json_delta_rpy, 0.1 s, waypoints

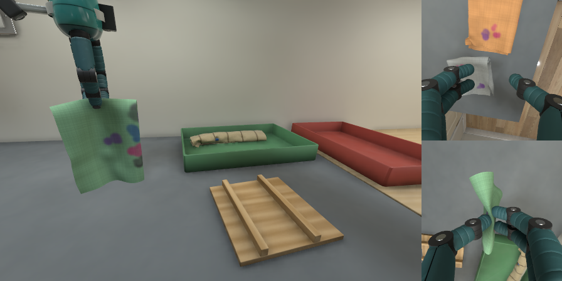R 502 157 173, 4 3 -100, 92 39 5, 0, tips 0 -9 142, 12 8 145, -12 9 145. L 376 482 158, 11 1 -99, -99 -6 -11, 46, tips 0 32 145, 12 -31 147, -12 -31 147. Base. Head -5 20. Camera 193 -8 207, 94 -8 -34, -9 -100 0

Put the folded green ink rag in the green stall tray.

{"right": {"position": {"x": 28.5, "y": -19.2, "z": -0.3}, "rotation": {"roll": 0.9, "pitch": -2.7, "yaw": 16.9}, "thumb": {"thumb_x": 0.0, "thumb_y": 13.1, "thumb_z": -6.7}, "index": {"index_x": 0.0, "index_y": -10.2, "index_z": -4.5}, "middle": {"middle_x": 0.0, "middle_y": -11.6, "middle_z": -5.5}}, "left": {"position": {"x": -0.1, "y": 0.1, "z": -0.3}, "thumb": {"thumb_x": 0.0, "thumb_y": -0.2, "thumb_z": 0.0}, "index": {"index_x": 0.0, "index_y": 0.3, "index_z": 0.0}, "middle": {"middle_x": 0.0, "middle_y": 0.3, "middle_z": 0.0}}, "base": {"forward": 0.4, "left": 0.4, "turn_left": 0.0}, "head": {"pan": 0.1, "tilt": 0.0}}
